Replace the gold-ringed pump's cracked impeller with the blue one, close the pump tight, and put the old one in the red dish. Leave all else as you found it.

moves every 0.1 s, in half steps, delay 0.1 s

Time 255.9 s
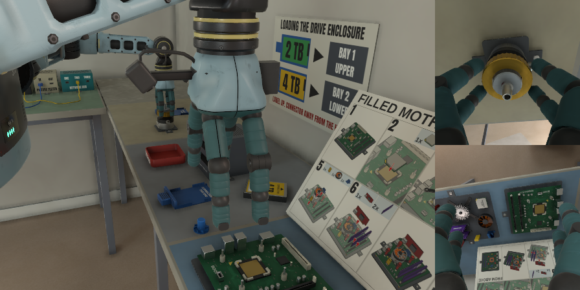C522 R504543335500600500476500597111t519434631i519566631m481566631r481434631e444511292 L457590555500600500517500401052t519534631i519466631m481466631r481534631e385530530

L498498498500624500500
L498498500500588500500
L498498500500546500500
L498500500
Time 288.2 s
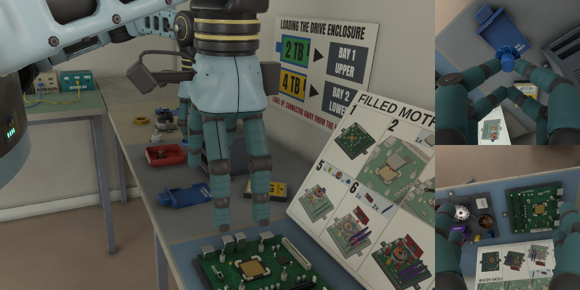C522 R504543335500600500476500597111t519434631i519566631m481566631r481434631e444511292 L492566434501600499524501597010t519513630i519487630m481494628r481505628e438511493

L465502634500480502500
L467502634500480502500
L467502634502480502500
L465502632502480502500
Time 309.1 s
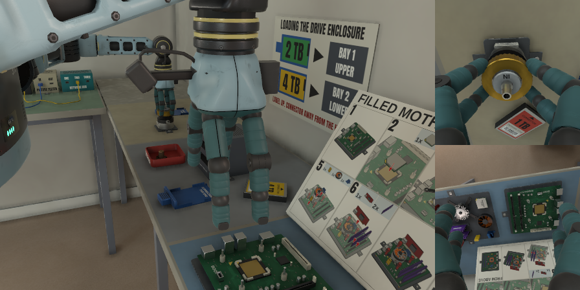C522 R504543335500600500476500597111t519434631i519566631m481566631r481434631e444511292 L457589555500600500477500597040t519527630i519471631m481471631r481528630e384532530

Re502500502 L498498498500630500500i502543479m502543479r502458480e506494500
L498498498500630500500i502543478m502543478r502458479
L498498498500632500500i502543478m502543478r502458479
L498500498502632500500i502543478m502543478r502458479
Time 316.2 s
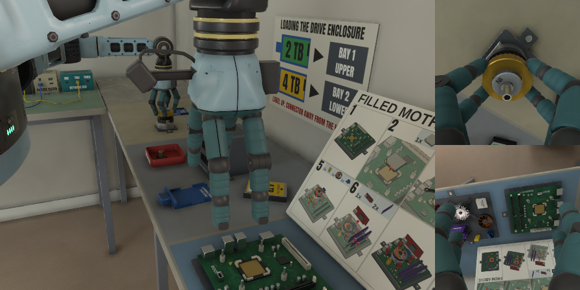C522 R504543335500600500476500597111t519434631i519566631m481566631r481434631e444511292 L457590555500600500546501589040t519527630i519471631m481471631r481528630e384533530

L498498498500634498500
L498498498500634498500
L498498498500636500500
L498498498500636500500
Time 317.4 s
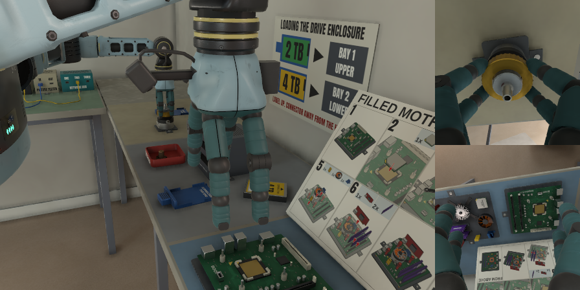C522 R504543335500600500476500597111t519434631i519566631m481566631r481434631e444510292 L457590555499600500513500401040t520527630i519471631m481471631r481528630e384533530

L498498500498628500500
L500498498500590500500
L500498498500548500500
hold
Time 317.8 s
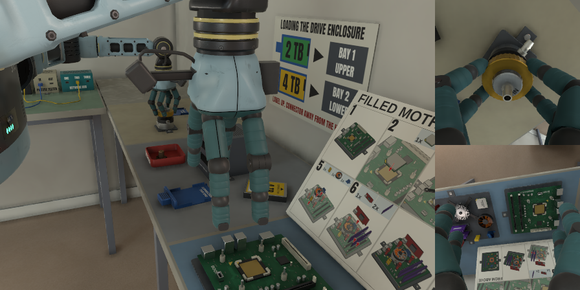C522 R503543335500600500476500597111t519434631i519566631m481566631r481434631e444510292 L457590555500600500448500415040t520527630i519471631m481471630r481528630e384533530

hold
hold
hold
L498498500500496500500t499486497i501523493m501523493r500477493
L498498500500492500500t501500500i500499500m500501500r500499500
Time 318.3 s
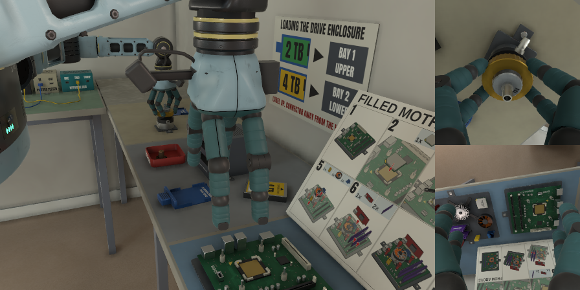C522 R503543335500600500476500597111t519434631i519566631m481566631r481434631e444510292 L457590555500600500438500422040t520527630i519471631m481471630r481528630e384533530

L498498500500488500500t500502500i500498500m500498500r500502500
L498498498500478500500t500504500i500496500m500496500r500504500
L500498498500444500500
L500498498500406500500
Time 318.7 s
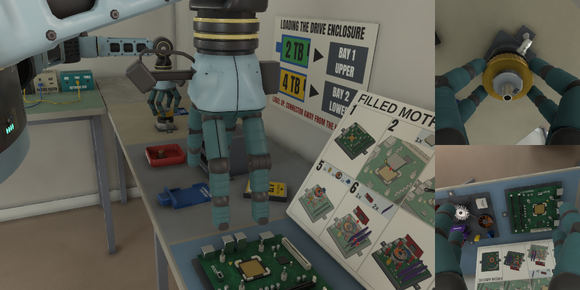C522 R504543335500600500476500597111t519434631i519566631m481566631r481434631e444510292 L457590555500600500446500416047t520531630i519468631m481468631r481532631e384533530

L498498498500378500500
Re500500502 L498498500500368500500e502494500
L498498500500366500500
L498498500500366500500i500499500m500499500r500501500
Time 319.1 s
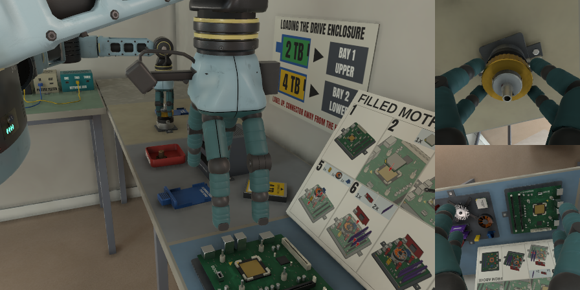C522 R504543335500600500476500597111t519434631i519566631m481566631r481434631e444510292 L457590555500600500503500400049t520532630i519467631m481467631r481533631e384533530

L498498498500366500500
L498498498500366500500t499501500
L498498498500366500500
L498500500500366500500t499502501
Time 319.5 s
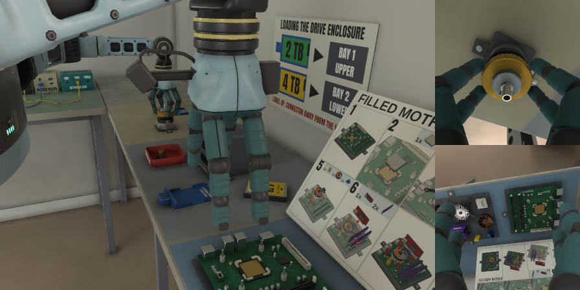C522 R504543335500600500476500597111t519434631i519566631m481566631r481434631e444510292 L457590555500600499581500441050t519533630i519467631m481466631r481533631e385533530

L498500500502366500500r500501500
L498498500502366500500
L498498498500366500500
Re502498502 L498498498500366500500i500499500e504494500
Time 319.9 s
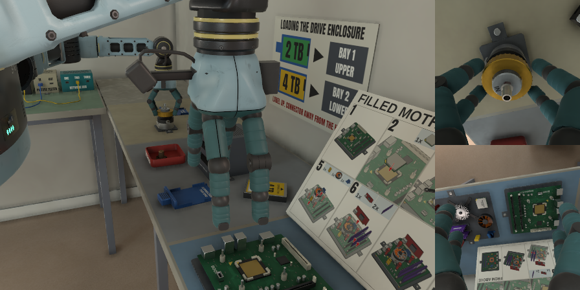C522 R504543335500600500476500597111t519434631i519566631m481566631r481434631e444510292 L457590555500600500598500518052t519535631i519466631m481466631r481534631e384533530

L498500498500366500500
L498498498500366500500
L498498498500366500500
L498498500500366500500
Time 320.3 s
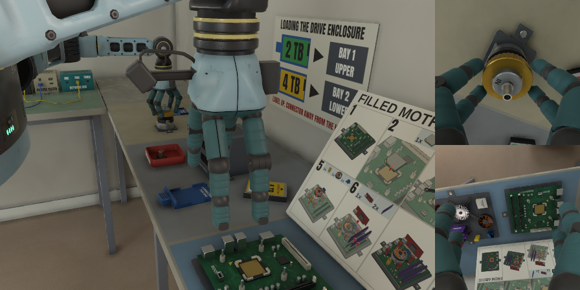C522 R504543335500600500476500597111t519434631i519566631m481566631r481434631e444510292 L457590555500600500555500583053t519535631i519466631m481466631r481534631e384533530

L498500500500364500500
L498498500500364500500
L498498498500366500500
L498498498500366500500
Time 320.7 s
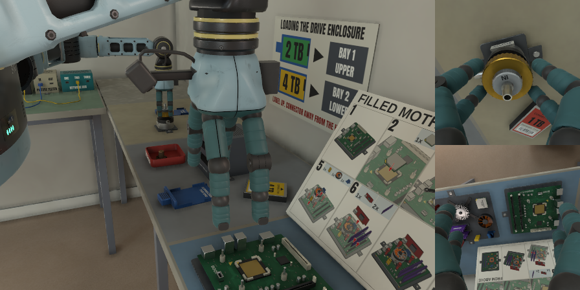C522 R504543335500600500476500597111t519434631i519566631m481566631r481434631e444510292 L457590555500600500487500599053t519535631i519466631m481466631r481534631e384533530

L498498498500366500500
Re502498502 L498498500500374500500e504494500
L498500500500410500500
hold
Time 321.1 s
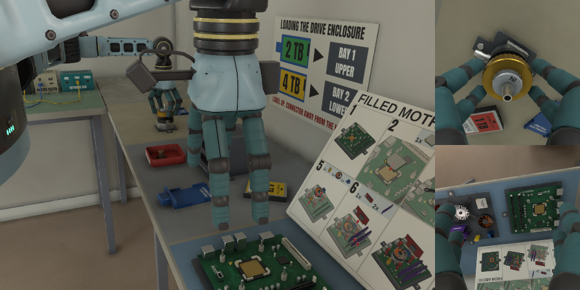C522 R504543335500600500476500597111t519434631i519566631m481566631r481434631e444510292 L457590555500600500416499554053t519535631i519466631m481466631r481534631e384533530

hold
hold
hold
L498498498500510500500t500495500i500505500m500505500r500495500
L498498498500524500500
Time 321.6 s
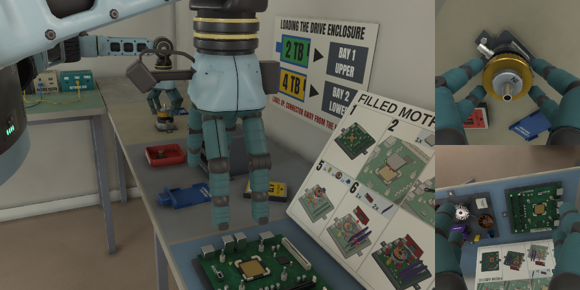C522 R504543335500600500476500597111t519434631i519566631m481566631r481434631e444510292 L457590555500600500410500543053t519535631i519466631m481466631r481534631e384533530

L498498498500562500500t500495500
L498498498500598500500t500498500i500505500m500499500r500500501
L498498498498622500500t500490498i500516497m500516497r500484497
L498498498498630500500t500478493i500532489m500533488r500467488
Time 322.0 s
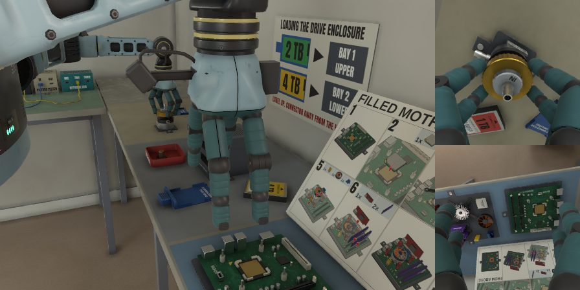C522 R504543335500600500476500597111t519434631i519566631m481566631r481434631e444510292 L457590555500600500427500568046t519531631i519469631m481469631r481532631e384533530

L500498500500634500500t500470488i500543479m500544479r500455478
L500498500500634498500r500457479
L500498498500634498500
L498498498500634498500t499474490
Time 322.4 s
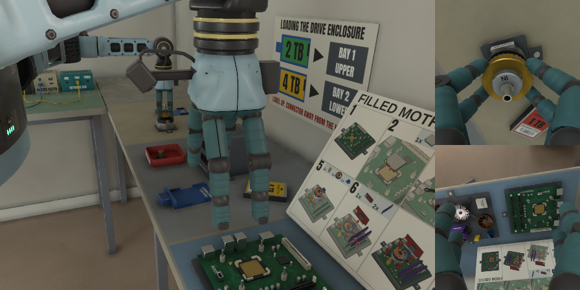C522 R503543335500600500476500597111t519434631i519566631m481566631r481434631e444510292 L457590555500600500497500600039t520527630i519472631m481471631r481528631e384533530

L498498498500636500500
Re502498502 L498498498502636500500e502494500
L498498498502634500500
L498496498500634498500
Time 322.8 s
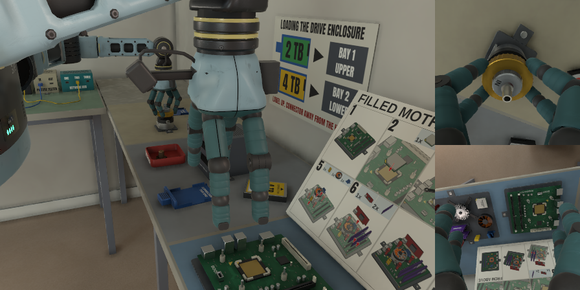C522 R504543335500600500476500597111t519434631i519566631m481566631r481434631e444510292 L457590555500600499571501571039t520527630i519472631m481472631r481528631e384533530

L498498498500634500500
L498498498500634500500
L498498498500634498500
L498498498500634498500
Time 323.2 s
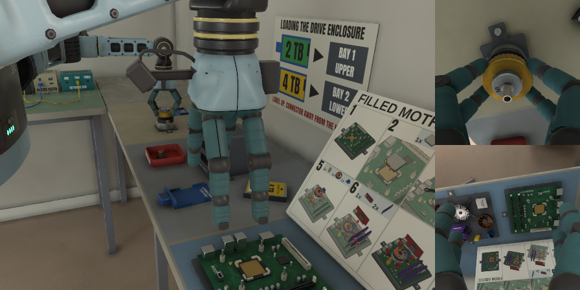C522 R504543335500600500476500597111t519434631i519566631m481566631r481434631e444510292 L457590555499600500600501498039t520527630i519472631m481472631r481528631e385533530

L498498498500634498500
L498498498500634500500
L498498498500636500500
Re502498502 L498498498500636500500e502494500
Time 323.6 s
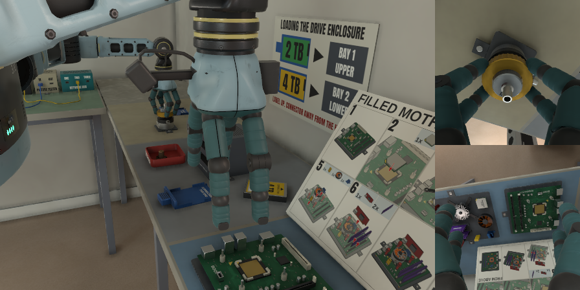C522 R504543335500600500476500597111t519434631i519566631m481566631r481434631e444510292 L457591555500600500567500426039t520527630i519472631m481472631r481528631e384533530

L498498498498634498500
L498498498498634500500
L498498498498634500500
L498498498500628500500
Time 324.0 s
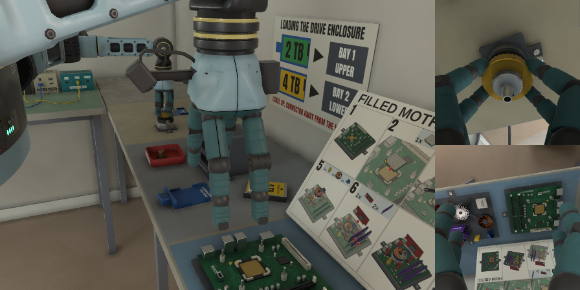C522 R503543335500600500476500597111t519434631i519566631m481566631r481434631e444510292 L457591555500600500493500400039t520527630i519472631m481472631r481528631e384533530

L498498498500590500500
hold
hold
L498496498498504500500
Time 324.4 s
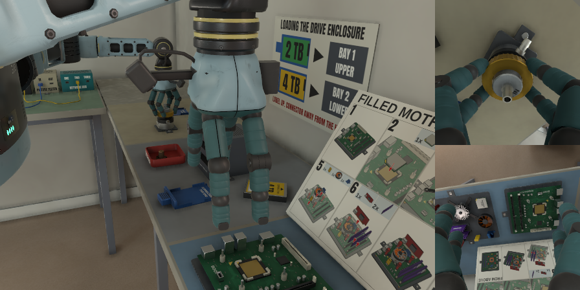C522 R504543335500600500476500597111t519434631i519566631m481566631r481434631e444510292 L457591555500600500439500421039t520527630i519472631m481472631r481528631e384533530

hold
Lt498474491i501542479m501542479r501458479
Li501542479m501542479r501458479
L498498498500498500500t499486497i501523493m501523493r501477493
L498498498500496500500t501500500i500499500m500501500r500501500
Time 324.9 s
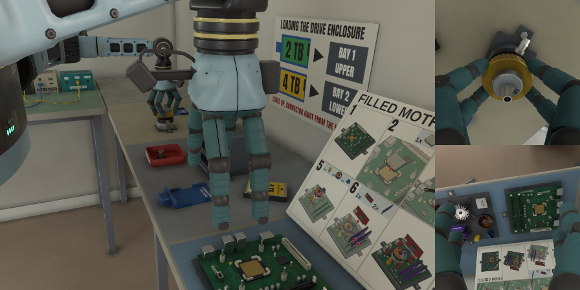C522 R504543335500600500476500597111t519434631i519566631m481566631r481434631e444510292 L457591555500600500438500422039t520527630i519472631m481472631r481528631e384533530

L498498498500490500500t501502500i500498500m500498500r500502500
L498498498500486500500t500504500i500496500m500496500r500504500
L500498500500462500500i500497500
L500498500500424500500m500498500
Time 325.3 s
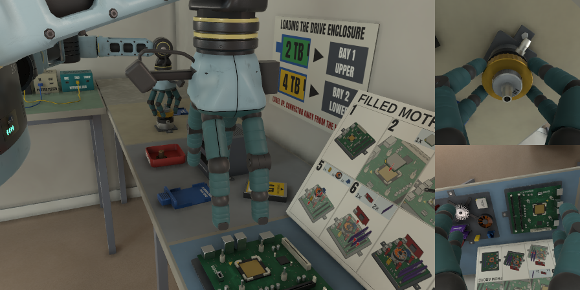C522 R503543335500600500476500597111t519434631i519566631m481566631r481434631e444510292 L457590555500600500441500419045t520530630i519469631m481468631r481531631e384533530

L498498500500390500500r500502500
L498498498500372500500r500501500
L498498498500368500500t500501500i500499500m500499500
L498498498500366500500t499502500e504496498
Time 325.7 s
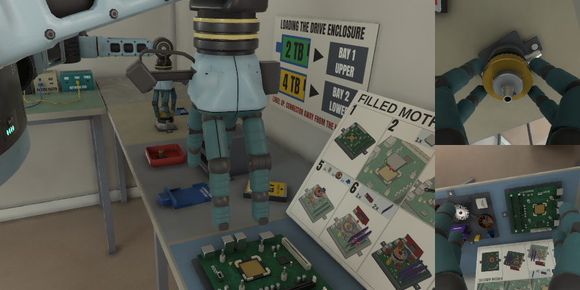C522 R504543335500600500476500597111t519434631i519566631m481566631r481434631e444510292 L457590555500600500483500401049t520532630i519467631m481467631r481533631e384533530

Re504504500 L498500498500366500500r500501500
L498500500500366500500
L498500500500366500500t499501501m500499500
Re502500502 L498498500500366500500e502494500
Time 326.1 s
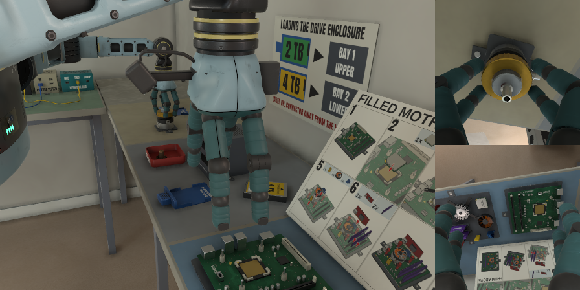C522 R503543335500600500476500597111t519434631i519566631m481566631r481434631e444510292 L457590555500600500559500420051t519534630i519466631m481466631r481534631e384533530

L498498498500366500500i500499500
L498498498500366500500
L498498498500364500500
L498498498500364500500
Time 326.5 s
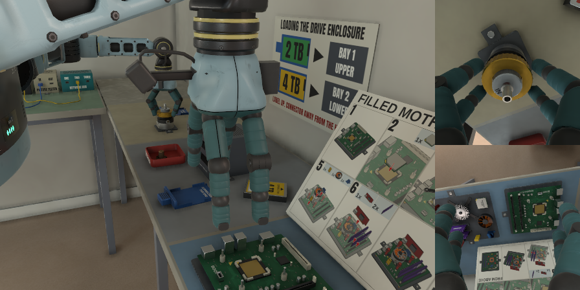C522 R504543335500600500476500597111t519434631i519566631m481566631r481434631e444511292 L457591555500600500600500497052t518534631i519466631m481466631r481534631e384533530

L498498500500366502500
L498498500500366502500
L498498500500366500500
L500498498500366500500
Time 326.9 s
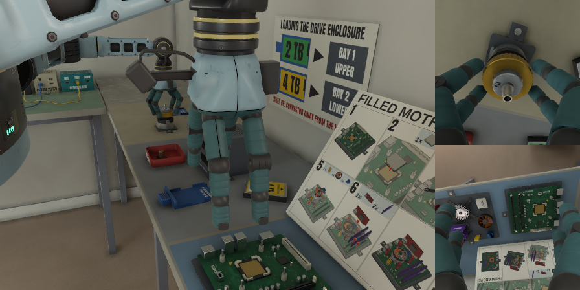C522 R504543335500600500476500597111t519434631i519566631m481566631r481434631e444511292 L457590555500600500577500563053t518534631i519466631m481466631r481534631e384533530

L498500498500366500500
L498500498500366500500
L498498498500366500500e502494500
L498498500500366500500
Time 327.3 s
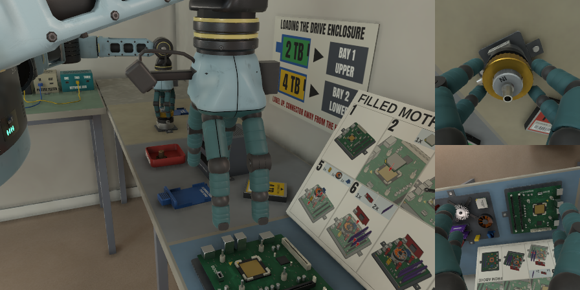C522 R504543335500600500476500597111t519434631i519566631m481566631r481434631e444511292 L457590555500600500497500600053t518534631i519466631m481466631r481534631e384534530

L498498500500366500500
L498500500500366500500
L498498498500390500500
L498498498500432500500
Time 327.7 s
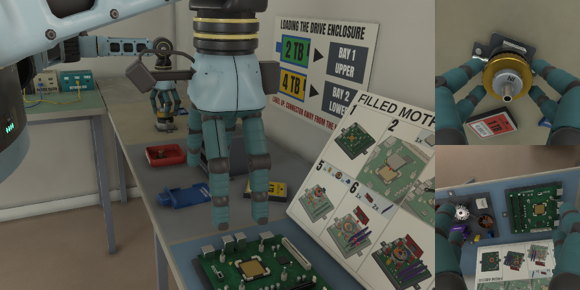C522 R503543335500600500476500597111t519434631i519566631m481566631r481434631e444510292 L457590555500600500433500574053t518534631i519466631m481466631r481534631e384533530

hold
hold
hold
hold
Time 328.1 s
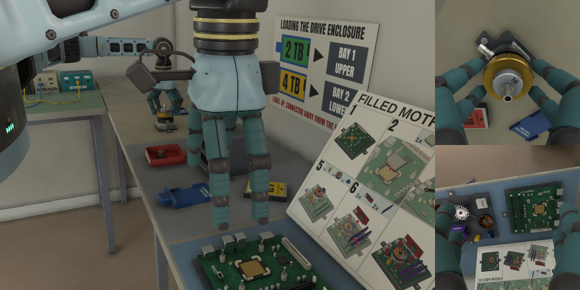C522 R504543335500600500476500597111t519434631i519566631m481566631r481434631e444510292 L457590555500600500409500542053t518534631i519466631m481466631r481534631e384533530

L498498500500510500500t500494500i500506500m500506500r500494500
L498498500500526500500t500497500i500504500m500504500r500496500
L498498498500562500500t500488497i500519496m500519496r500481496
L500500498500596500500t500496499i500505499m500505499r500495499
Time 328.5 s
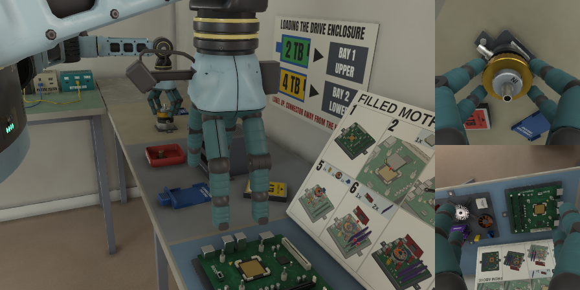C522 R504543335500600500476500597111t519434631i519566631m481566631r481434631e444510292 L457590555500600500411500545048t518532631i519468631m481468631r481532631e384533530

L500500498500620500500t500485496i500522494m500521494r500478494
L498498498500630500500t500475492i500536486m500536486r500463486
L498498498500632500500t500470489i500543480m500543480r500456480
L498498498500634500500
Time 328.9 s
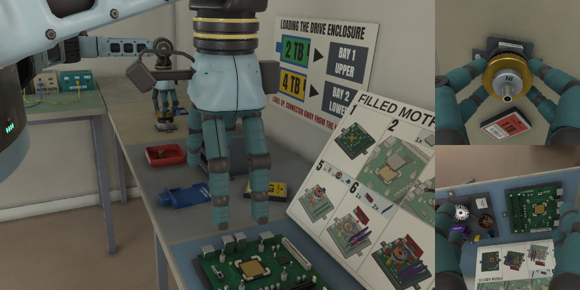C522 R503543335500600500476500597111t519434631i519566631m481566631r481434631e444510292 L457591555500600500449500586043t519529630i519470630m481471630r481530630e384533530

L498498498500634500500r500458480
L498498498500634500500
L498498498500632500500
L498498498500632500500
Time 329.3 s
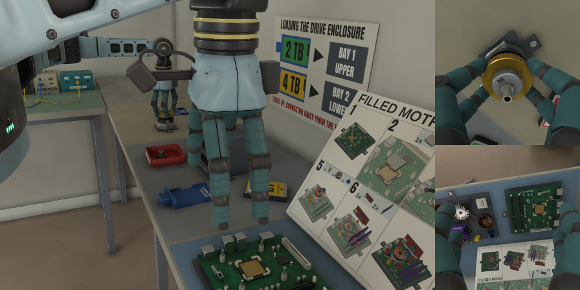C522 R504543335500600500476500597111t519434631i519566631m481566631r481434631e444510292 L457591555500600500536500593041t520528630i519471630m481472630r481528630e384534530

Re502498502 L498498498500632498500e502494500
L498498498500634498500
L498498498500634498500
L498498498500634500500
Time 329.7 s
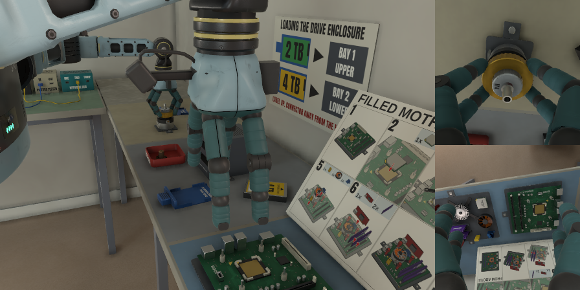C522 R503543335500600500476500597111t519434631i519566631m481566631r481434631e444510292 L457591555500600500592500539041t520528630i519471630m481472630r481528630e384533530

L498498498500632500500
L498498498500632500500
L498498498500632498500
L498498498500634498500
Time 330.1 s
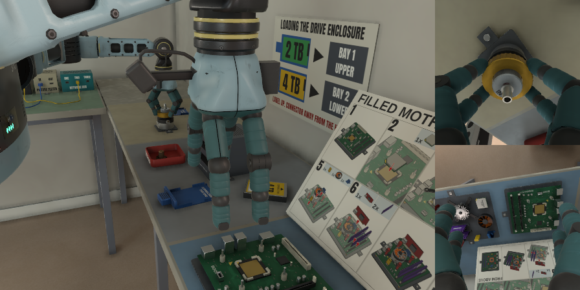C522 R504543335500600500476500597111t519434631i519566631m481566631r481434631e444510292 L457591555499600500592500461041t520528630i519471630m481472630r481528630e384533530

L498498498500634498500
L500498498500632500500
L500498498500622500500
L500498498500608500500
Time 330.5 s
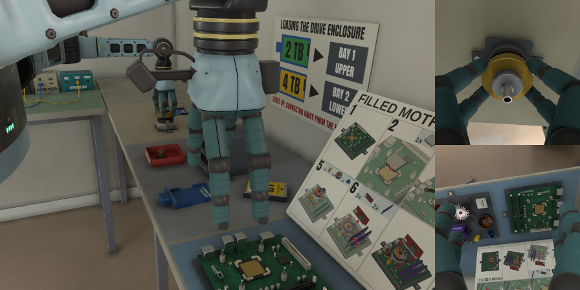C522 R504543335500600500476500597111t519434631i519566631m481566631r481434631e444510292 L457591555500600500545500411041t520528630i519471630m481472630r481528630e384534530

L498498498500592498500
Re502498502 L500498498500580498500e502494500
L500498498500568500500t498473490i501542479m501541480r501459479
L500498498500556500500
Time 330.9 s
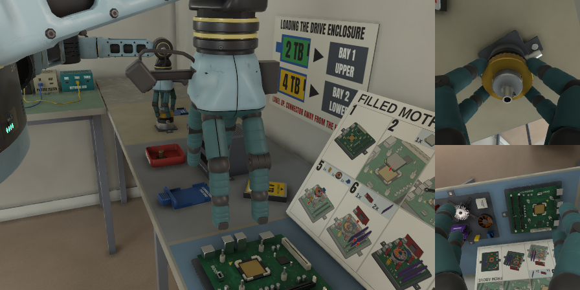C522 R503543335500600500476500597111t519434631i519566631m481566631r481434631e444510292 L457591555500600500484500401040t520528630i519471630m481472630r481528630e384534530

L500498498500544500500
L500498498498536500500i501542479m501541480r501459479
Li501542479m501541480r501459479
L500498498500512500500i501542479m501541480r501459479
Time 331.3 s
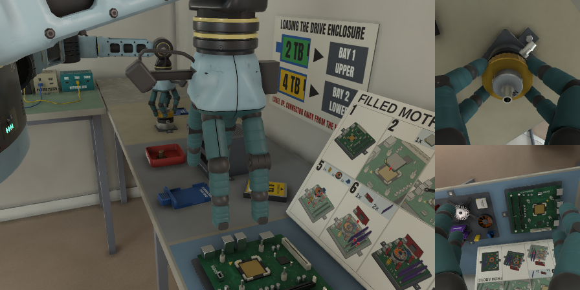C522 R503543335500600500476500597111t519434631i519566631m481566631r481434631e444510292 L457591555500600500452500412040t520528630i519471630m481472630r481528630e384533530

L500498498500506500500i501542479m501541480r501459479
Li502542479m502541480r502459479
Li502542479m502541480r502459479
Li502542479m502541480r502459479
Lt499486496i501523493m501522493r501477493
L500498498500500500500t500499500i500499500m500499500r500499500
Lt500502500i500498500m500498500r500502500
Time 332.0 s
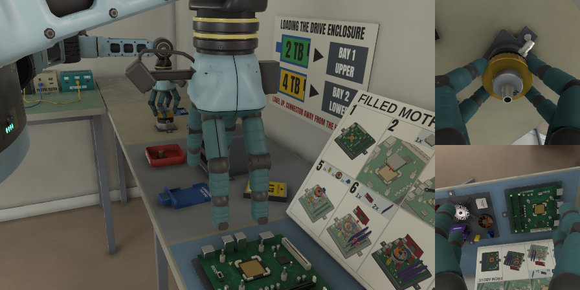C522 R503543335500600500476500597111t519434631i519566631m481566631r481434631e444510292 L457591555500600500449500414040t520528630i519471630m481472630r481528630e385533530

L500498498500498500500t500504500i500496500m500496500r500504500
L498484498t499511500i500490500m500490500r500510500
L498456498t499521500i500481500m500480500r500520500
L498424498t499516500i500485500m500482500
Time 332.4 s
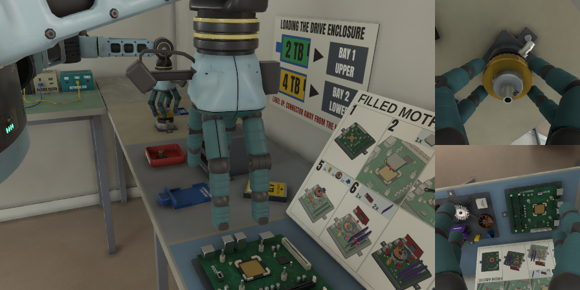C522 R504543335500600500476500597111t519434631i519566631m481566631r481434631e444510292 L457590555499600500450500414050t520533630i519466631m481467631r481533631e385533530

L496400498500502500500t499509500i500491500m500489500r500510500
L480392493m500497500
L455400483500504500500t499500501
L434420473r500499500
